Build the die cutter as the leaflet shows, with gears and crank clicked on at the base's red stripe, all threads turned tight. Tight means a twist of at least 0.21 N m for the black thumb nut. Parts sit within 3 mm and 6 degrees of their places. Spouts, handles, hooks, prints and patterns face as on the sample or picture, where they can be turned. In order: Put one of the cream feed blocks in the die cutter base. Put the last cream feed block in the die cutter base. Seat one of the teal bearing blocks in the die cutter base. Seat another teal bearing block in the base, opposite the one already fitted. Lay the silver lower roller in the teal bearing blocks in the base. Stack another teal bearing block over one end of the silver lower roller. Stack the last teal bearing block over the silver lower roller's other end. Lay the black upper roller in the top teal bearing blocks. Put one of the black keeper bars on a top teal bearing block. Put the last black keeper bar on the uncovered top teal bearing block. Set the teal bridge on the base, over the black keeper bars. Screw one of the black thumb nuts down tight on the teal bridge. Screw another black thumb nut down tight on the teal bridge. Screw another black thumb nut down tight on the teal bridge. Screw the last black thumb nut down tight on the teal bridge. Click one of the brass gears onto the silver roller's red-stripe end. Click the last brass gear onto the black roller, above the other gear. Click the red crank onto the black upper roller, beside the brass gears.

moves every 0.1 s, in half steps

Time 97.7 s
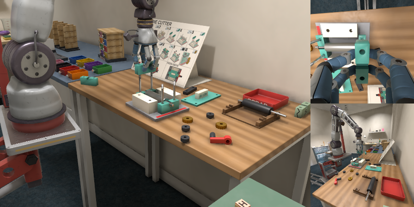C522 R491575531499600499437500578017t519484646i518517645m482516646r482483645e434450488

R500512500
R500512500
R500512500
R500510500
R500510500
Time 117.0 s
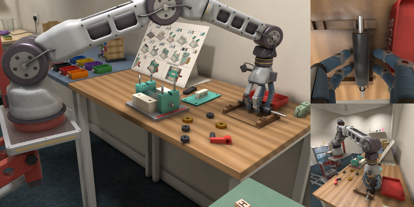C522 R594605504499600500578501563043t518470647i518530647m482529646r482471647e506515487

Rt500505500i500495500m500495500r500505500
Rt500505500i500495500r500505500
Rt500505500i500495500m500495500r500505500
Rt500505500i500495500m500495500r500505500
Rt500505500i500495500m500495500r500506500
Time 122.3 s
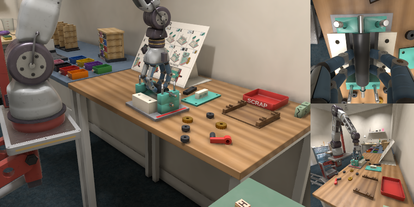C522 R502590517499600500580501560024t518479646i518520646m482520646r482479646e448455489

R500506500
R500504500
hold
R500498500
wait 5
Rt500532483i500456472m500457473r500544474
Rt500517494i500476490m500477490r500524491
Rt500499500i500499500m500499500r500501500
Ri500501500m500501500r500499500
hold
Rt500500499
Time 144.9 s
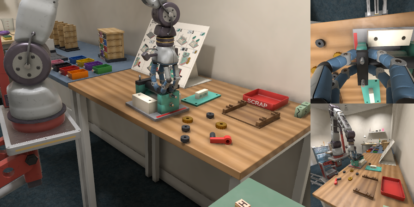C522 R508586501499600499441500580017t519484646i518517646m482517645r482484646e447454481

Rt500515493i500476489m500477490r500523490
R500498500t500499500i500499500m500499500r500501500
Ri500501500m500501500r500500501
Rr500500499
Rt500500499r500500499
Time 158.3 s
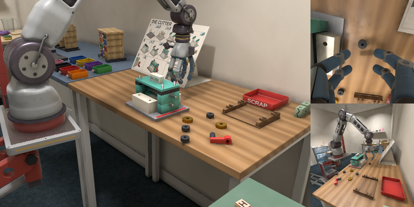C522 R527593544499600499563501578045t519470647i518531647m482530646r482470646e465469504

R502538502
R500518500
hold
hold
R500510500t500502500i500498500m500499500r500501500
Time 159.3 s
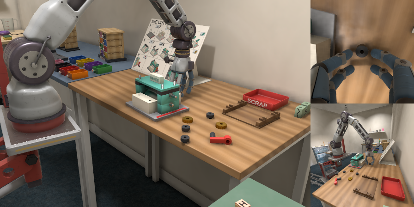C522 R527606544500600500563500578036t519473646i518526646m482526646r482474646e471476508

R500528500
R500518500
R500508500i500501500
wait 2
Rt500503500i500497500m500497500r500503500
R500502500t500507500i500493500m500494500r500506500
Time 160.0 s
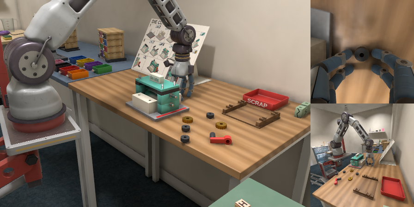C522 R527610544500600500563500578036t519474647i518526646m482526646r482474646e472478509

Rt500510500i500490500m500491500r500509500
Ri500493500
Rt500504499i500494499m500494499r500506499
Rt500507497i500489496m500491497r500509497
Rt500509496i500485494m500488495r500512495
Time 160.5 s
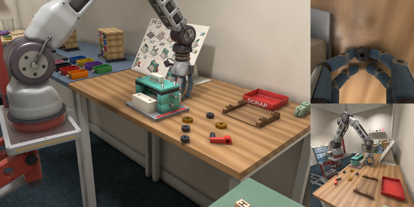C522 R527610544500600500563500578023t519481646i518520646m482514644r482486645e472478509

Rm500491496r500509496
R500492500t500511497i500485495m500493498r500507498
R500476500
R498458498m500498500r500502500
R499442496
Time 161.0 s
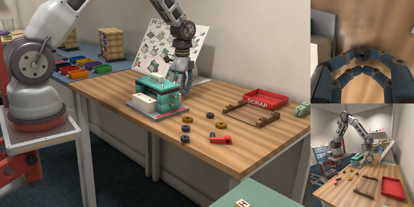C522 R527603544500600500563500578022t519481647i518519646m482507642r482493642e470475508

R498434489
R494434485
R491436478
R490438472
R488442464500506500500
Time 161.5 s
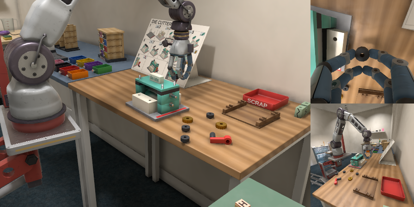C522 R525586538500600500563500578022t519481647i518519646m482507642r482493642e462466500

R483442453500516500500
R478444436498526502500
R472446419498532502500
R468452406500534500500
R465458401500532500500
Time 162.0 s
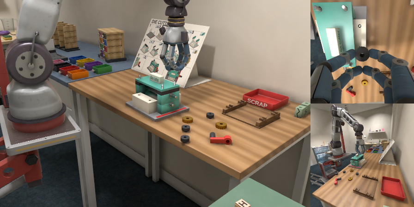C522 R518572518500600500581500558022t519481647i518519646m482507642r482493642e449455487

R465464401500530502500
R465464401500528502500
R468478410498526500500
R474502423498522500500
R482524447498516502500
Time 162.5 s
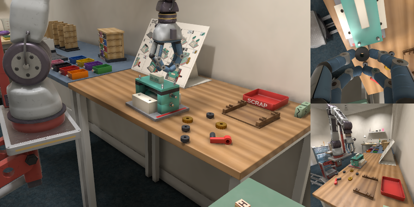C522 R510567494500600500593500538022t519481647i518519646m482507642r482493642e435449475

R492536474
R499532494
R500514500
hold
hold
hold
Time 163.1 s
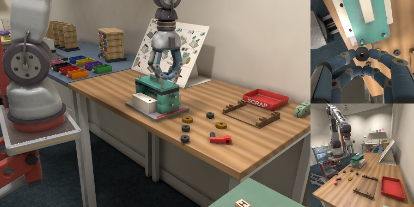C522 R509572492499600499593501536022t519481647i518519646m482507642r482493642e438450475

R499512508
R496524515
R496528515
R496524510
R497514506
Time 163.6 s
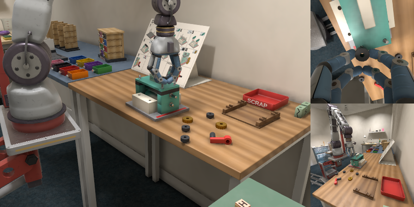C522 R508577495499600499593501536022t519481647i518519646m482507642r482493642e441451477

hold
R500500500
hold
hold
R500504500
R500508500
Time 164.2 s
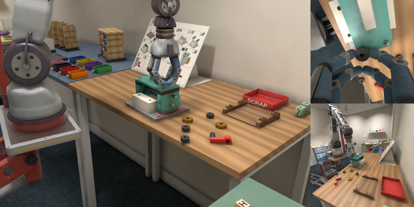C522 R508578495499600499593501536022t519481647i518519646m482507642r482493642e441451477

R500510500
R500510500
R500510500
R500510500
R500510500
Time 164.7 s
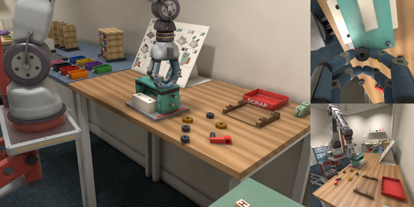C522 R508581495499600499593501536022t519481647i518519646m482507642r482493642e443452478

R500510500
hold
R500500500
hold
hold
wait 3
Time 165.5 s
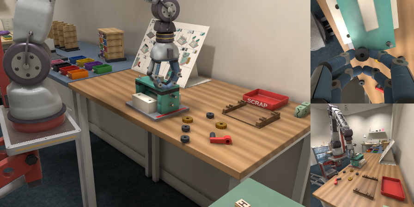C522 R508582495499600499593501536022t519481647i518519646m482507642r482493642e444452478

R498502500500516498500
R496502499500536498500
R492500501500558500500
R490500500500574500500
R489502502500580500500
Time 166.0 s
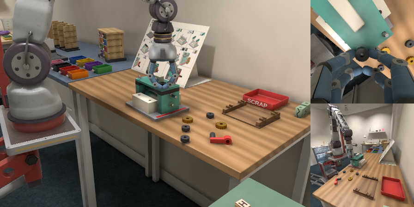C522 R506582495499600499600501490022t518481647i518519646m482507642r482493642e442451477

R489502504500576500500
R493500503500548498500
R500500502500518498500
hold
hold
R500500500t500509497i500489497
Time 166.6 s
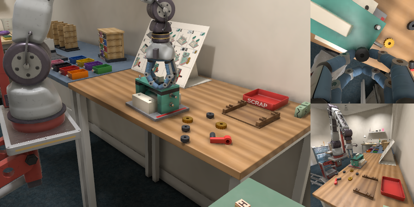C522 R505582495500600500593500463022t518481647i518519646m482507642r482493642e441451477

R497500495t500503499i500496499m500499500r500501500
R492500485t500499500i500500499m500501500r500499500
R490502472i500500499
R503502468t500498500i500500499m500501500r500499500
R520500477t500497500i500503500m500506501r500494501
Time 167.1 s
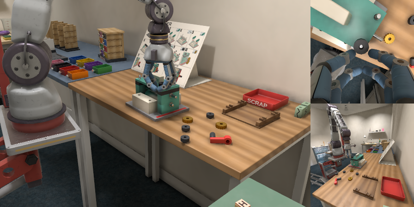C522 R504582491500600500593500463023t518480647i518520646m482508642r482492642e440450475

R521500507t500496500i500505501m500511503r500489503
R512500536t500498500i500503501m500512503r500488503
R520500550500500500500i500501501
R525500548r500496501
R492500539t501507498
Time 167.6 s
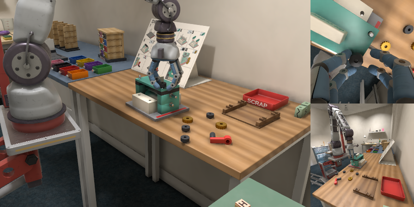C522 R509582498499600499593500463033t518474647i518523647m482520646r482480646e445452479

R453500527
R458500497t500501500
R477500464m500499500r500499500
R479500452t500499501
R473502451t500499500i500494498
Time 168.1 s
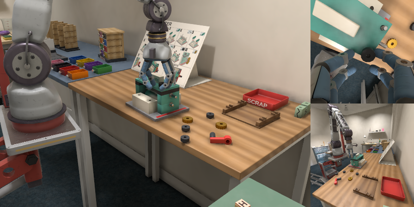C522 R502582495500600500593500463037t518478647i518531648m482522646r482479646e439450477

R508500461i500490498
R545500473i500491498
R542502505i500498500m500501501r500499501
R521500536i500501500
R521500548
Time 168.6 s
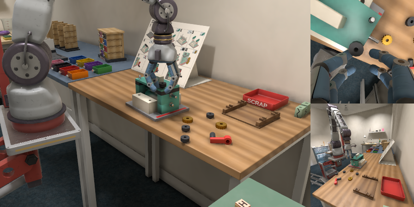C522 R506582493499600500593501463032t518473647i518522646m482522647r482478647e443451477

R525500546t501504499
R492500539t501507499
R455500527
R458498497t500501500
R477500464t500499500
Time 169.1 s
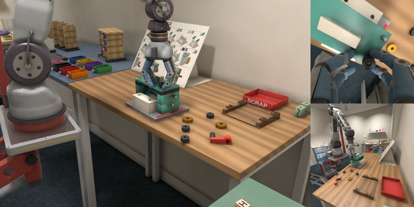C522 R503582500500600499593500463029t519478646i518523646m482525647r482478647e440451479

R479500452m500498499
R473502451
R508500461i500490499
R545500473i500491499
R544502505i500497500r500499500
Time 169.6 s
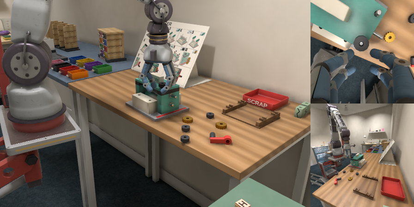C522 R505582490499600500593501463029t519477646i518522647m482522646r482478647e440451475

R523500536i500501500
R521500548
R525500546t500505499
R492500539t500507499
R453500527
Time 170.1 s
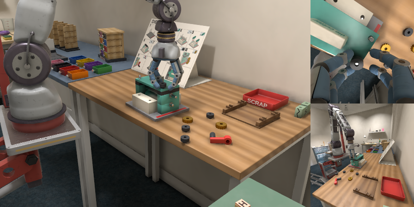C522 R508582500499600499593501463030t518477647i518523647m482522646r482477647e444452479

R456498497t500501500
R477500464t500499500
R481500452
R469502453i500494499
R476502472i500490498
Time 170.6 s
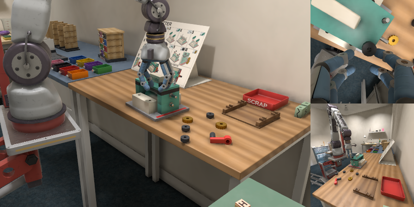C522 R500582493500600500593500463036t518477647i518530648m482523646r482477647e437450476

Ri500490498
R500500500i500497500
Ri500501500
R506500499
R530500487
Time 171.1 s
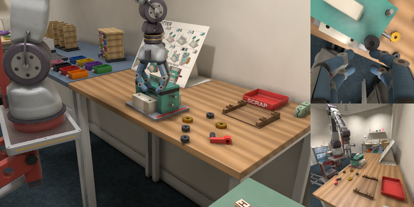C522 R499582492500600500593500463029t518477647i518522646m482523646r482477647e437449475

R554498480
R544500505
R522500538
R520500550
R525500548
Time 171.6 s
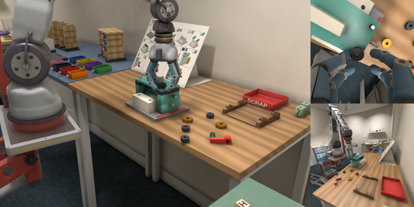C522 R508582496499600500593501463035t518471648i518523646m482523646r482477647e444452478

R492500539t501507499
R453500527
R456498495t500501500
R477500464t500499500
R479500452
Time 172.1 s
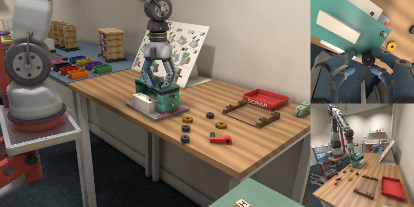C522 R503581498500600500593500463035t519478647i518528647m482523647r482477647e440450478

R475502452i500494499
R508502461i500490499
R545502473i500492499
R542500505i500498500
R521498536i500501500
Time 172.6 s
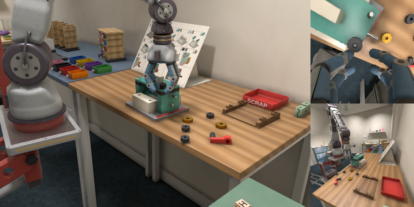C522 R506582491499600500593501463029t518476647i518522647m482523646r482477647e442451476

R521500548
R525500546t501505499
R491500541
R455500527t500505499
R458498495t500501500
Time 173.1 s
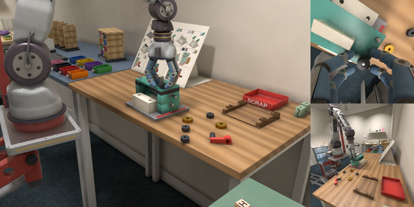C522 R505582501500600499593500463029t519478646i518523647m482524647r482477647e442451480

R477500464t500499500
R479500452
R475502452i500494499
R508500461i500490498
R545500473
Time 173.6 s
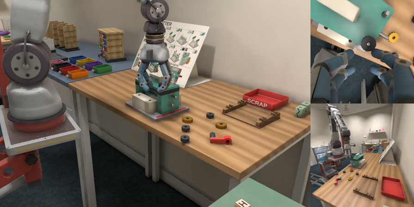C522 R501581491500600500593500463031t519477647i518524647m482523646r482477647e438450475

R542502505i500498500
R523500536i500501500
R520500550
R525500548t500505499i500501500
R492500539t500507499
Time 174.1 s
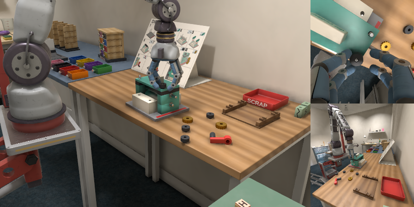C522 R509582498499600499593501463032t518475647i518523646m482523646r482477647e445452479

R453500527
R456498495t500501500
R477500464t500499500
R479500452
R473502453i500494499
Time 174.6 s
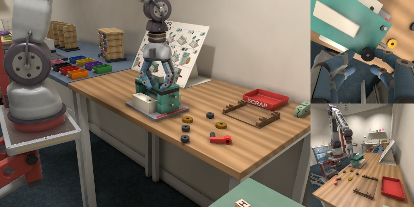C522 R502581495500600500593500463038t518477647i518531648m482523646r482477647e438450477

R495502469i500490498
R522500487500494500500i500491498
R533500509500462500500i500498500
R530500525498426500500
R525502522498410500500i500502501
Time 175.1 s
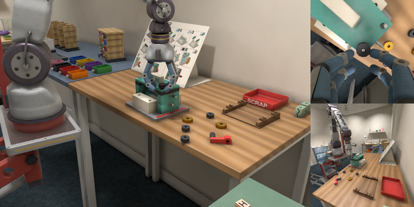C522 R505582494500600500599500490029t518477647i518522647m482523646r482477647e441451477

R517502509500414502500i500501500
R510500502500446500500
R504500501500480500500
hold
R500500500
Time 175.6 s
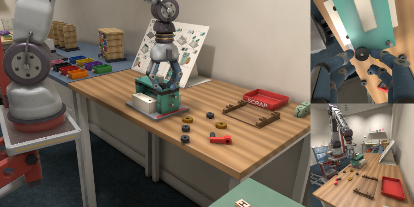C522 R508582495499600499595501531030t518477647i518523647m482523646r482477647e444452478

Rt500502500i500498500m500499500r500502500
R498500500500504500500t500505500i500495500m500495500r500505500
R498500500500506500500r500505500
R498500500500514500500t500505500i500495500m500495500r500505500
R496500499500524500500t501500500i500500499m500495500r500505500
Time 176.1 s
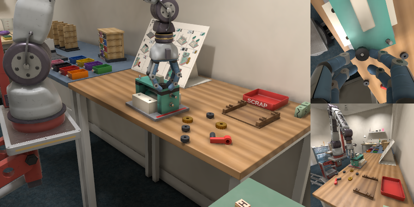C522 R507582495499600499597501523023t518481647i518520647m482518646r482482647e443452478

R492500499500544500500t500506498i500490497m500492497r500508497
R490500500500562500500t500520491i500472487m500475488r500525487
R490500500500568500500t500531483i500458475m500463476r500537475
R489500502500570500500t500531482i500456472m500468478r500532478
R489498504500572498500t500530484i500457474m500473482r500528482
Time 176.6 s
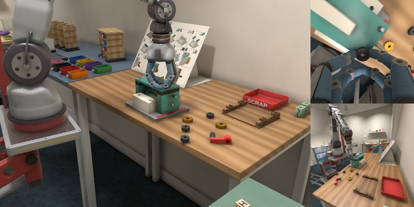C522 R505582495499600499594501466019t518483646i518519646m482505641r482495641e442451477

R489498504500572498500t500529485i500458475m500474484r500526484
R491498505500572500500
R491498507502572500500i500458476
R493498509502572500500t501528486i500459477m500475484r500525484
R493498509500568500500t501527487i500460478m500475485r500524485
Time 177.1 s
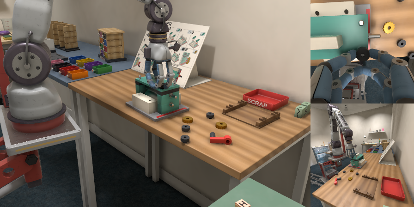C522 R503582497499600500553500415020t517483646i518519646m482505642r482495641e440451478

R495498507500552500500t501526487m500476485
R497498504500536500500i500461479m500477486r500523486
R498498502500528500500t501525488i500462480m500478487r500522487
R497500504500526500500t501524488i499463480m500479487r500521487
R500500500500498500500i499463481m500479488r500521488
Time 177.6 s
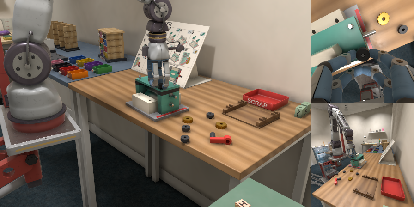C522 R503582499500600499528499404020t517483646i518520646m482505642r482495641e440451478

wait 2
R498500498500500500500
hold
Rt501520491i499470486m500483491r500517491
R498498500t500508497i500488496m500493497r500507497
Rt500499500i500500501m500499500r500501500
Ri500501500m500501500r500499500
hold
R500498500t500500499i500500499m500500499r500500499
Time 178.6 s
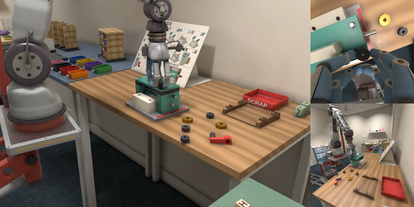C522 R502582498500600499533499406025t517481646i518522647m482508643r482493643e440451478

R500494500t500498499i500501499m500502499r500498499
R500482498t500493500i500505499m500509501r500491501
R503470496t501490500i500509499m500516503r500483503
R510462487500490500500t501490501i500510500m500519504r500481504
R520464477500478500500t501495500i500505500r500485503
